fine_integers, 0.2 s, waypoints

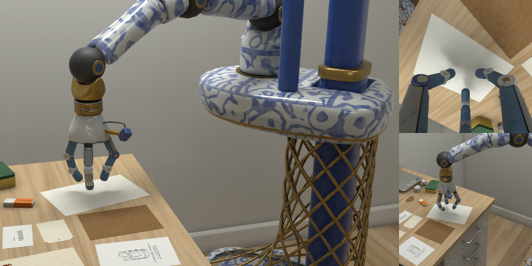R 225 617 800, 0 0 -100, 49 87 0, 45, tips 0 -31 146, 26 15 147, -26 15 147. Camera -562 1726 1362, 41 -86 -32, -90 -44 2
22472,61698,79999,7910,30359,21,4455,0,-3072,14648,2596,1513,14671,-2597,1512,14671

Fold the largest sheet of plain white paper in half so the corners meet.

22466,61840,78088,7907,30360,61,4509,0,-3035,14716,2622,1539,14680,-2623,1538,14680
